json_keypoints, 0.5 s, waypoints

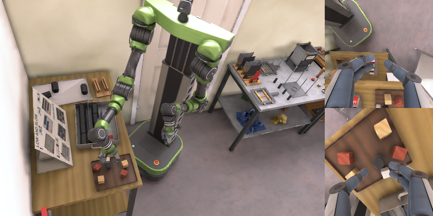R 669 39 85, 8 4 -100, 44 -90 0, 46, tips 0 -32 145, 12 30 147, -12 31 147. L 340 223 111, 0 0 -100, 64 77 0, 21, tips 0 20 146, 12 -18 146, -12 -19 147. Base. Camera 1219 543 1484, -60 -27 -76, -56 81 16
{"right": {"points": [658.5, 34.3, 204.6, 654.3, 68.6, 85.1, 682.9, 9.7, 85.1], "thumb": [0.0, -32.0, 145.4], "index": [11.5, 30.4, 146.7], "middle": [-11.5, 30.8, 146.8]}, "left": {"points": [339.7, 222.7, 230.9, 353.1, 238.4, 110.9, 326.7, 207.0, 110.9], "thumb": [0.0, 19.6, 145.7], "index": [11.5, -18.1, 146.4], "middle": [-11.5, -18.8, 146.8]}, "base": [0.0, 0.0, 0.000]}

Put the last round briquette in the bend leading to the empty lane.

{"right": {"points": [676.4, 43.4, 166.9, 671.9, 75.7, 46.9, 681.9, 10.9, 46.9], "thumb": [0.0, -31.6, 145.4], "index": [11.5, 30.6, 146.7], "middle": [-11.5, 31.3, 146.8]}, "left": {"points": [339.9, 222.8, 230.7, 353.0, 238.3, 110.7, 327.0, 207.2, 110.7], "index": [11.5, -18.6, 146.4], "middle": [-11.5, -18.9, 146.8]}, "base": [0.0, 0.1, 0.000]}
